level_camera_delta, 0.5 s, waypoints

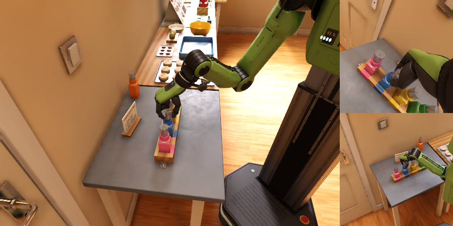R -20 526 596, -1 100 0, -99 -1 -13, 15, tips 15 24 124, 15 63 125, 7 45 62, -10 43 55. Base. Camera 657, -1 65 76, 100 2 0

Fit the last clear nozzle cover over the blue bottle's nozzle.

R500518501500500499485t503520494i503482494m500500500r500500500 B500500500
